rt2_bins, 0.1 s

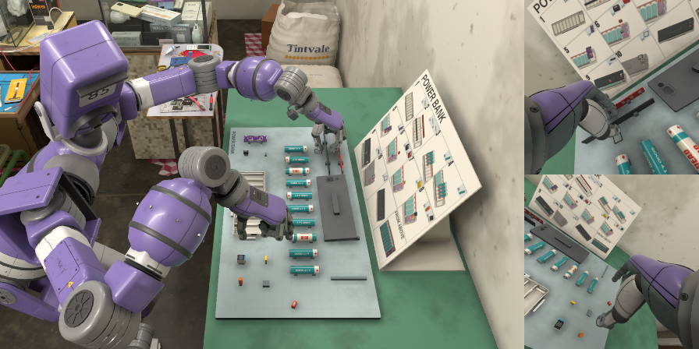R 509 -225 161, 0 -1 -100, 100 0 0, 51, tips 15 2 124, 15 92 126, 6 44 75, -10 41 66. L 677 197 36, 1 0 -100, -100 0 -1, 17, tips 15 -31 125, 24 -62 126, 6 -63 126, -10 -40 66. Base. Camera 509 -857 911, -1 73 -68, 100 0 -1

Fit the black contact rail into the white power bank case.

0 128 128 128 128 128 128 119 128 128 128 128 128 128 128 128 128 128 128 128 128 128 128 128 128 128 233 128 126 128 128 130 128 128 130 128 128 128 128 128 128 128
